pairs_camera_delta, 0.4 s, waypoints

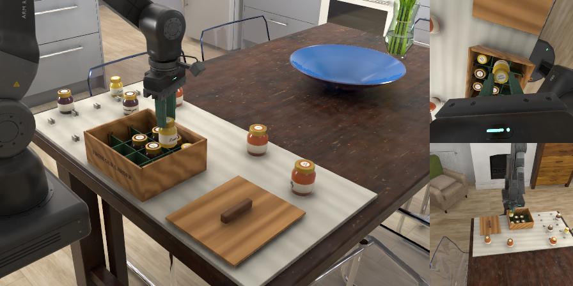R -114 -56 1119, -2 86 50, -43 44 -78, 31. Base. Camera 697, 2 -87 -50

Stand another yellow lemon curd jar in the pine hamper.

position x=-4 y=+32 z=+22 rotation rx=+0.0 ry=+0.0 rz=-0.1 grip=-10 | base forward=+0 left=+0 turn_left=+0.0
